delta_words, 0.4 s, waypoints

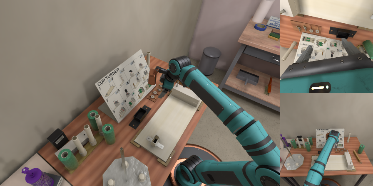R 140 735 670, -25 95 20, -22 14 -97, 97. Base. Camera 948, 1 76 65, 100 -2 0

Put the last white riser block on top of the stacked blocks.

R left 161 up 6 near 72 tipaway 1 ccw 19 tipright 8
